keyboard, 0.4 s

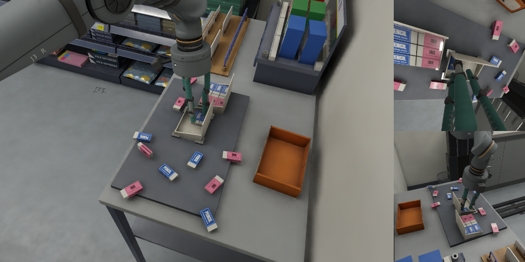R 20 581 534, 11 97 -20, 64 -23 -73, 37. Camera 1483, 3 78 62, 100 -4 0

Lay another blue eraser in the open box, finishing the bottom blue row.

> a3 r58 s3
